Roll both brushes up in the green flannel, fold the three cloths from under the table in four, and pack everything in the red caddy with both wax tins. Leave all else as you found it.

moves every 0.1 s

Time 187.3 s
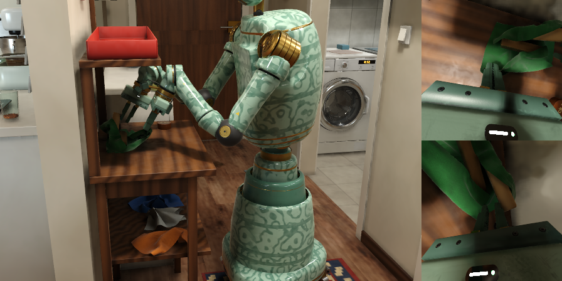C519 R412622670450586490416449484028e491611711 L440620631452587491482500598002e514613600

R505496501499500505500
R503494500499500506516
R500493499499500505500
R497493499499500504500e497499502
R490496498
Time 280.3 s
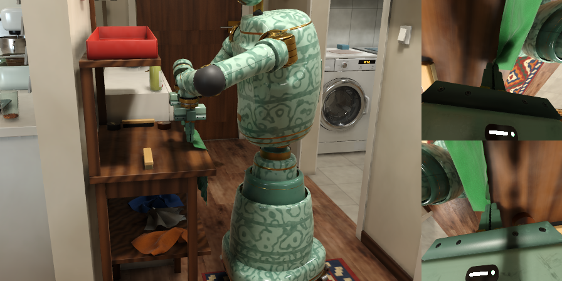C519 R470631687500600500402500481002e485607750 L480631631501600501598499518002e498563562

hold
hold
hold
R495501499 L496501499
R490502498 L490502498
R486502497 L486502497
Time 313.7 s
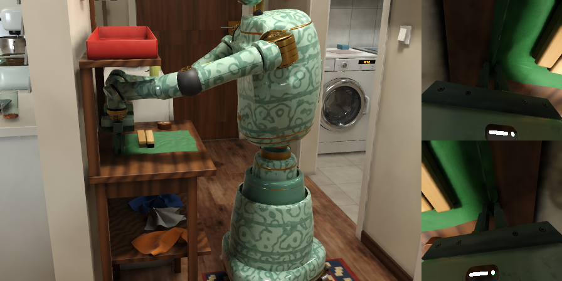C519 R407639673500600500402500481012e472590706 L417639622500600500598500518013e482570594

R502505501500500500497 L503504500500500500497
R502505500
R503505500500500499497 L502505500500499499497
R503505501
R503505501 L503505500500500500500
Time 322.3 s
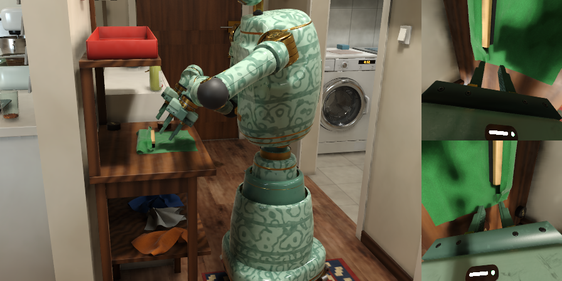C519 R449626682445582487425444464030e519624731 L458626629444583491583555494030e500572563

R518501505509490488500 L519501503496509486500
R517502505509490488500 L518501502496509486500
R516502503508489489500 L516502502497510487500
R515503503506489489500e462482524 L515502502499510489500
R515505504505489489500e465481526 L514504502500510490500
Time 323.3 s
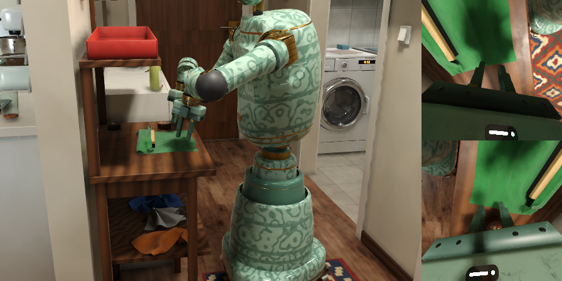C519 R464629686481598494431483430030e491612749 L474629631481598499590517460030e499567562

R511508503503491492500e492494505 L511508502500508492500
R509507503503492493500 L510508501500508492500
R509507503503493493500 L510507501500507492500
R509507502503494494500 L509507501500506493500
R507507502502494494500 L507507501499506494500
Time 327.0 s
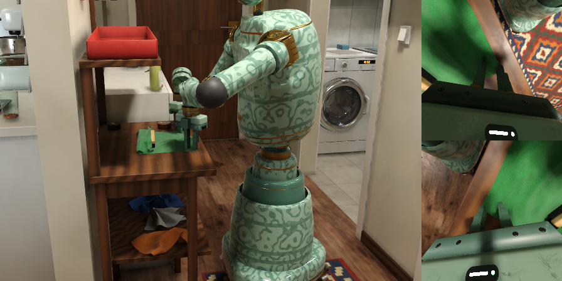C519 R469639688500600500444500417027e493613750 L481639633500600500583500444024e499572564

R499503499 L499503501
L499504501
R499504499500500500496 L499504501501500501496
hold
R500503499499500500496 L499503500500500500496
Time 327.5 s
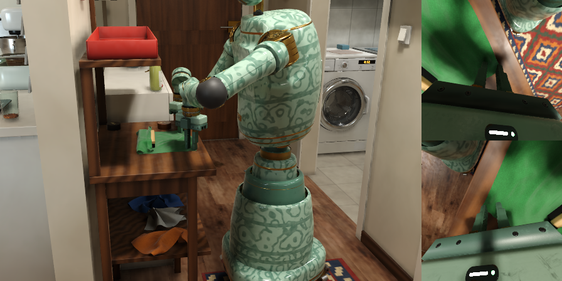C519 R468639688500600501444501417020e492613749 L481639633500600500583500444020e499572564

hold
R499504499500500501497 L499503501500500500497
hold
R500503499500500500497 L499504501500500500497
hold
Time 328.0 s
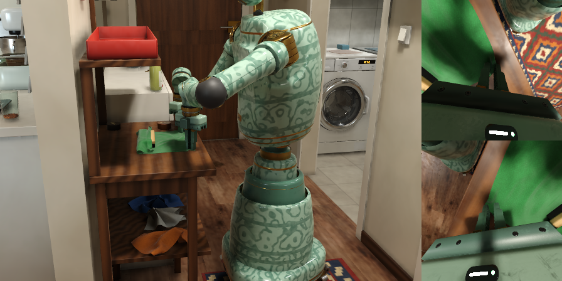C519 R468639688500600501444500417011e492613749 L481639633500600500583500444011e499572565

R500503499499500500497 L499504501500500501497
R499504499
R499504499500499500497 L499503500501500500497
R499503499
R499503499500500500507 L499504501500500500505
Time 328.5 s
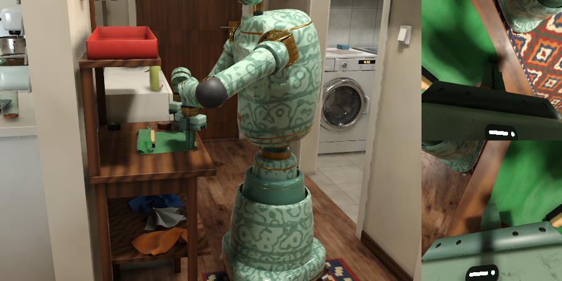C519 R468639687500600501444500417000e492613749 L480639633500600500583500444002e499572565

R500504499
hold
L500503500
hold
L500504500
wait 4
L500503500
hold
R501503500 L500504500
hold
hold
R500504499
R500504499500500500495 L500503500500500500495
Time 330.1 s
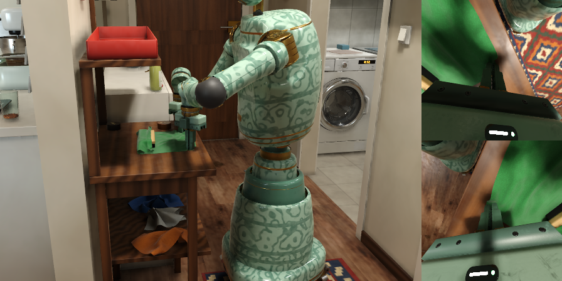C519 R468639687500600500444500417004e492613748 L480639634500600500583500444004e499572565

hold
L499504500
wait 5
L499503500
hold
hold
hold
R500500500 L499500500
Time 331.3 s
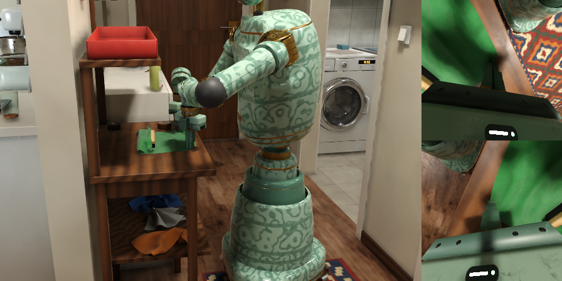C519 R468639687500600501444500417000e492613748 L480639634500600500583500444002e499572565

R499497499 L499497500
R499494499 L498494500
R499493500499500500500 L499493500
R499493500 L499493500
R499493500 L499493500
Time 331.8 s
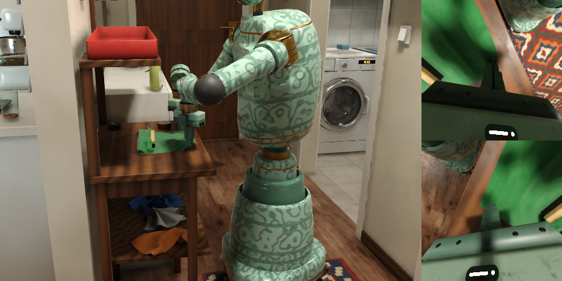C519 R467636687500600500444500417000e490611749 L479636634500600500583500444002e498570565

R500496500500500499500
hold
hold
R500501499500500500512
R500502498500500500530
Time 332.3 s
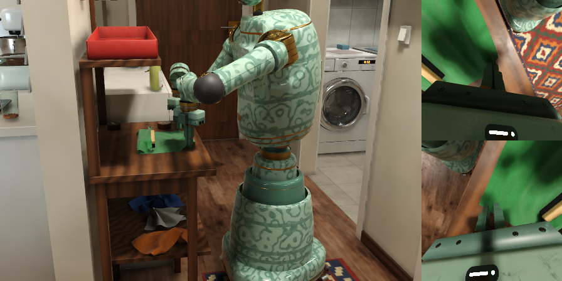C519 R467635686501600500444500417025e488610749 L479635634500600500583500444002e498569565

R501503497
R501504497500500501506
R501504497
R501505498
R501506498
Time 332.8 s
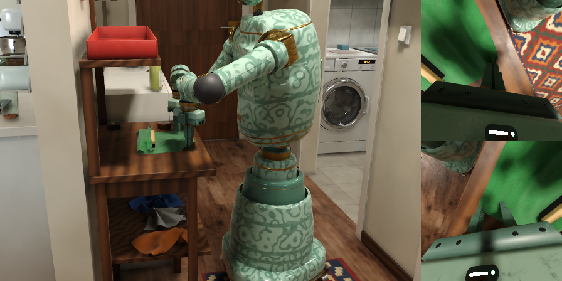C519 R467637685500600500444500417036e489611747 L479635634500600500583500444002e498569565

R500507498
R500508498
R501507499
hold
R500502500
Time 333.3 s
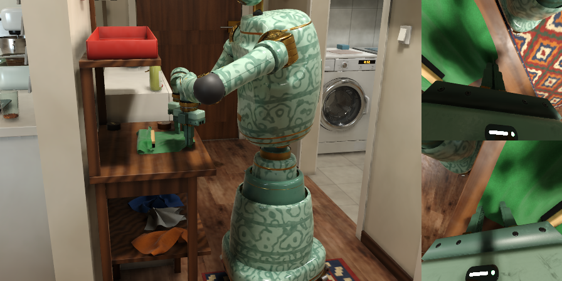C519 R467639684500600500444500417036e492613746 L479635634500600500583500444002e498569565

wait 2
R501501500
hold
R501503500
R500504500
R500506500
hold
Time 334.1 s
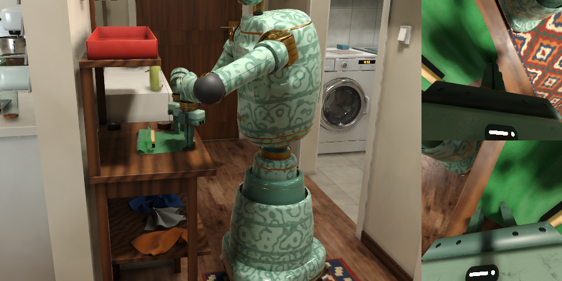C519 R467639684500600500444500417036e492613746 L479635634500600500583500444002e498569565

R501505500
R501505500500500500496
R500504500
hold
hold
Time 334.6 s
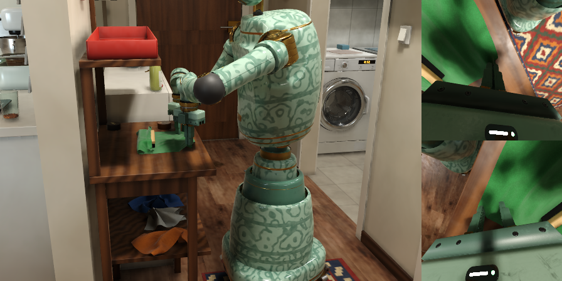C519 R467639684500600501444501417033e491613746 L479635634500600500583500444002e498569565

R500504500499500500496
hold
R500504499499500500496
hold
R500504499500500501496
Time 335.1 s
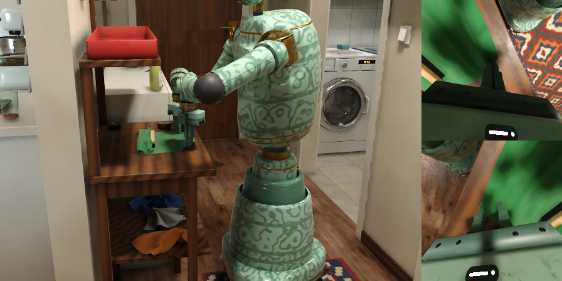C519 R467639684500600500444500417025e492613746 L479635634500600500583500444002e498569565

hold
R499504500499500500496
hold
R499504500500500500497
hold
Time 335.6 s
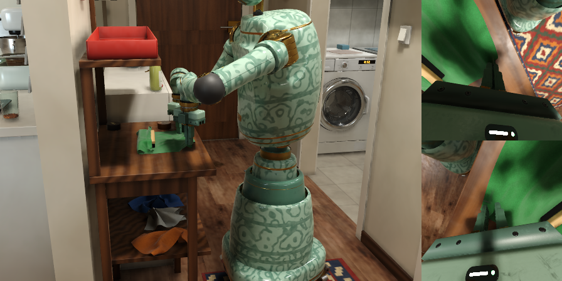C519 R467639684500600500444500417015e492613746 L479635634500600500583500444002e498569565

R500504499500500500497
hold
R500504500499500500497
hold
R500504500500500501497
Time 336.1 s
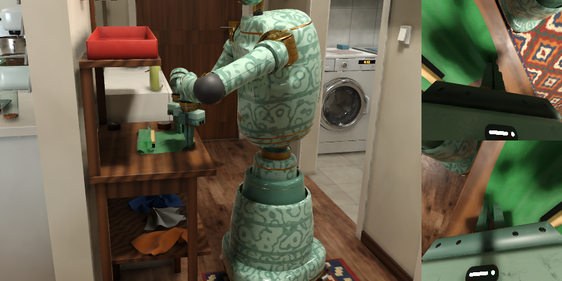C519 R467639684500600500444500417010e492613745 L479635634500600500583500444002e498569565

hold
R500504500500500500497
hold
R499504500
hold
hold
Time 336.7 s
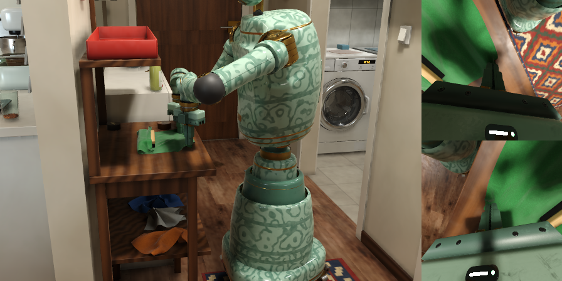C519 R467639684500600500444500417002e492613745 L479635634500600500583500444002e498569565

R500505500
hold
R500504500
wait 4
R499502499499501501500 L499499500500499501500
R498499499499501502500 L499497500500498502500
R498496499499502503500 L498496500500498502500
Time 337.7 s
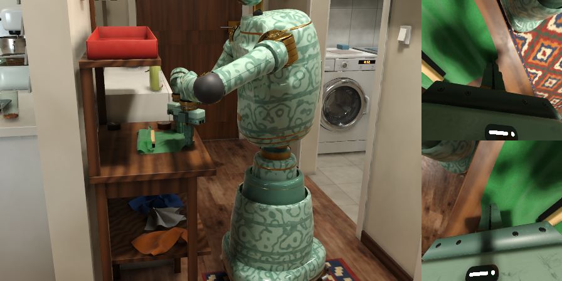C519 R466639683498600499443498418002e492613745 L479634634498600500584502445002e498569564

R498494499499502503500 L498496500500498503500
R497493499499502503500 L497495501500498503500
R496492499499502503500 L497494500500498503500
R496492498499503503500 L496494500499497503500
R496492498499503504500 L496493500499497504500
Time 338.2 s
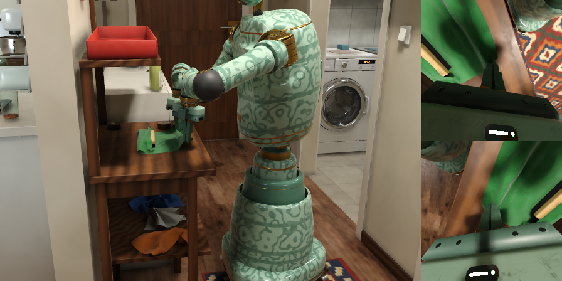C519 R464634683492600498440494421002e490612745 L477631634493600499586506449002e497567564

R495491498499503504500 L495493500499497504500
R494490498499503504500 L494492500500497504500
R493490498499503504500 L493491499500497505500
R493490498499503505500 L493491499500497505500
R493489499498505505500 L493490499500495506500
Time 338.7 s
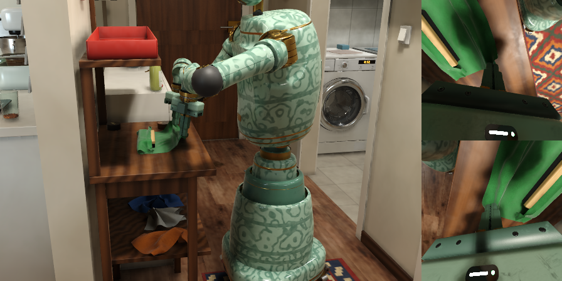C519 R461629682484599497436487424002e486609745 L473626633484599498588513454002e496564564

R492489499497506506500 L492489499500494507500
R490488498496508507500 L490488498500492508500
R490487497495509508500 L489487497501491509500
R489486498495510509500 L487485497501491510500
R488487498495510509500e494495501 L486485497501491510500
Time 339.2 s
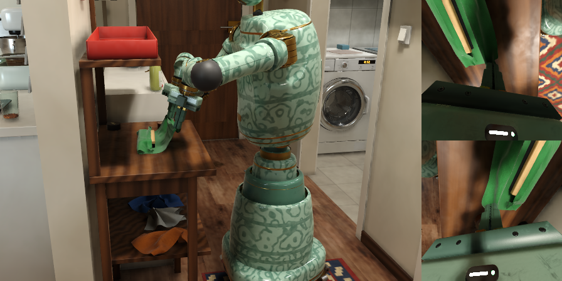C519 R456621681470595493428472436002e485609744 L467618632469595495590527467002e496559563

R486488498495510509500e493494501 L485486498501490510500
R486490498495510509500 L484488497502489510500
R485491497494511509500 L483490497503489510500
R484492497492512508500 L482492496504488511500
R482494496491513508500 L480493496505488511500
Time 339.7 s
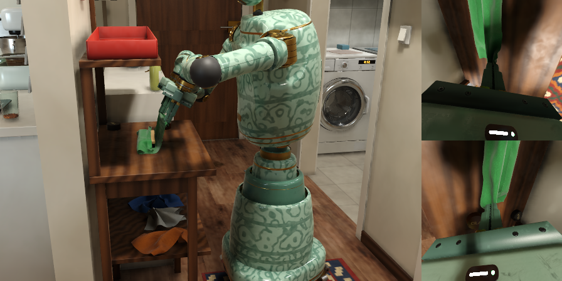C519 R448616679454588490423455456002e486610742 L458612630454588492588545488002e495557564

R481495496491513508500 L479494496505487511500
R481495496491513509500 L478495495506487511500
R481496497490513508500 L479496496506487511500
R481499497490513506500e517510484 L479498496507487509500
R482501497491513504500 L480501496507487507500
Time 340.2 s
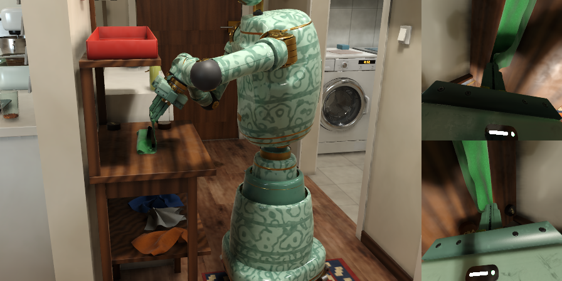C519 R439614677442581488422441480002e496617733 L448610628442581489580559511002e495559564

R482503497490514501500 L480503496509487505500
R483504497490514499500 L481505496509487503500
R484506497490513498500 L482506496510487502500
R484506497491512498500 L482506497510488502500
R485507497492512497500 L484508497510488500500
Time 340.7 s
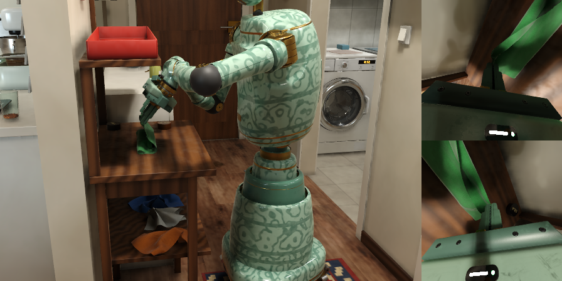C519 R429616675440579488420442512002e501618723 L437612626440579489570558541002e495563565

R487508497493512495500 L485509497509488497500
R488511498493512493500 L487512497509488495500
R489512498494512491500e491493488 L488514498509489494500
R490513498495511490500 L489515498509489494500
R492513498495510491500 L490514498508490494500
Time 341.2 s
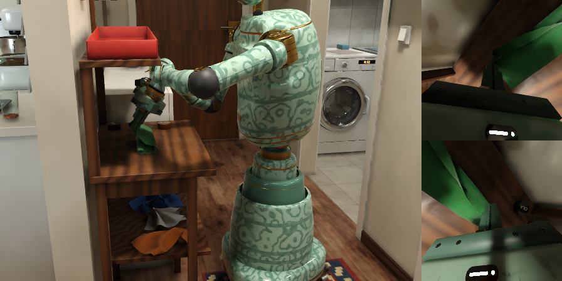C519 R423622674450586491417456535002e498616716 L430619625451586490564544564002e494566568

R494512499496509491500 L493514499507491493500
R496510499498507490500 L495512499505493492500
R497509499499505490500 L496511499504494491500
R498509499500505491500 L496511499504495491500
R498508500501504491500 L496511499503496492500
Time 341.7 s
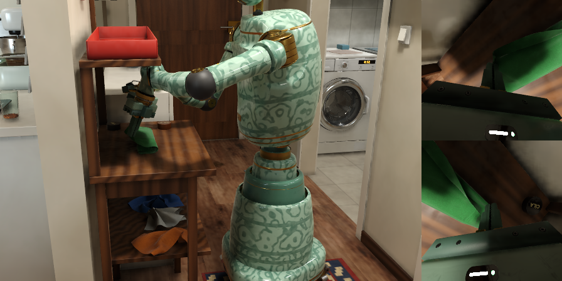C519 R421627674464593493416471546002e494612712 L427625624465594493561528574002e492567571

R498508500501504491500 L497510499503496492500
R499507500500503492500 L498508500503496493500
R500506500500503493500 L499508500503497493500
R500505500500503493500e489493501 L500507500502497494500
R500505500500503494500e490494501 L500507500502497495500
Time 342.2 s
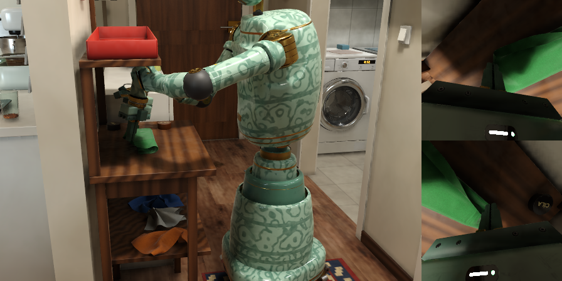C519 R420630674478597496416483551002e488608710 L426629624478597496559517579002e490568575

R500504500e494496501 L500504500501498497500
R500502500500501499500
hold
L500501500500500500500
hold
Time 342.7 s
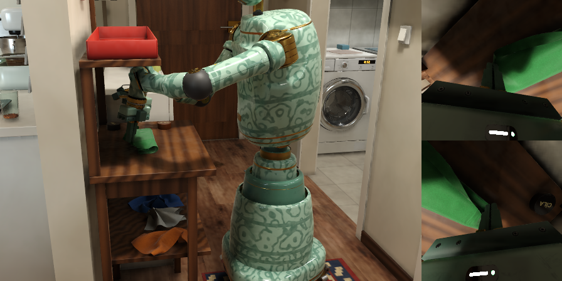C519 R420630674479598496416485552002e487607711 L426629624480598496559515580002e489568576

hold
R500501500500500498500 L500502500500500498500
R499502500500500497500 L499504500500500497500
R497503500501500496500 L497505500501500496500
R497504499501500495500 L497505500501500495500
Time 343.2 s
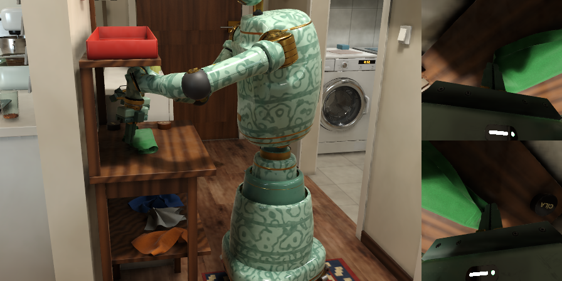C519 R419631674484599497415488552002e485606710 L425631624484599497559512580002e488569578

R497504499501500495500 L498505500501500495500
R498505500501500495500 L498505500501500495500
R499505500501500494500 L499506500501500494500
R500505500501500494500 L500506500501500494500
R500506500501499494500 L501507500501500494500
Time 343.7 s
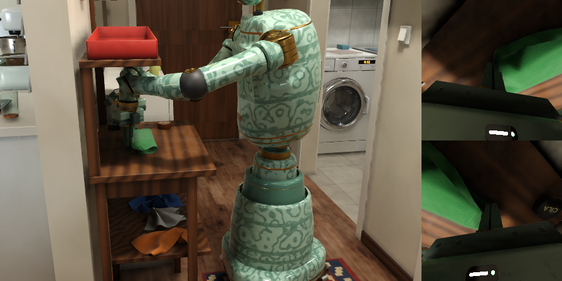C519 R418633674494600499415496552002e481602709 L425633624495600499560504580002e486569583

R501506500501499494500 L501506500501500494500
R501506499501500494500 L500506500501500495500
R500505500501500495500 L500505500501500495500
R500505500501500496500 L501505500501500496500
R500504500501500497500 L500504500500500497500
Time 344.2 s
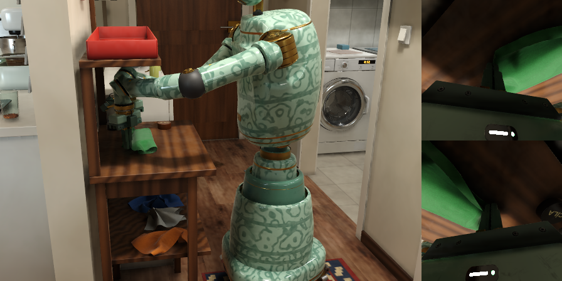C519 R418635673504600500414503552002e478598707 L425636624504600501560497580002e485570587

L500503500500500498500
hold
hold
hold
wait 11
R500502500500500500510 L500500500500500500510
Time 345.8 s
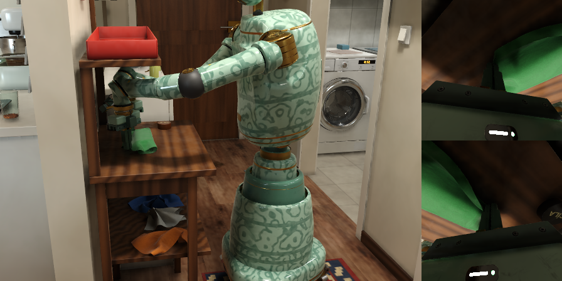C519 R418636673505600501414504552002e478597707 L425636624505600501560496580002e484570588

R500502500500500500514 L500500500500500500514
R500501500
R500500500500500500504 L500500500500500500504
R499498500 L500498500500500501500
R498495501500500501503 L499495499500500502500
